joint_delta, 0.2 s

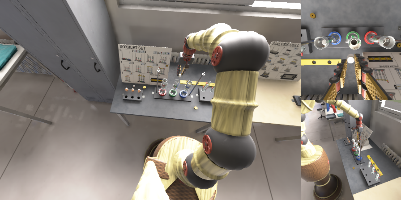R joints -14 20 28 81 0 50 1, 641 152 1014, 1 0 -100, -22 98 0, 19. Torso joints 268. Base. Camera 37 211 1736, 40 12 -91, 29 -96 0

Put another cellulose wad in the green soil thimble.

R490470509532500495524496 B500500500
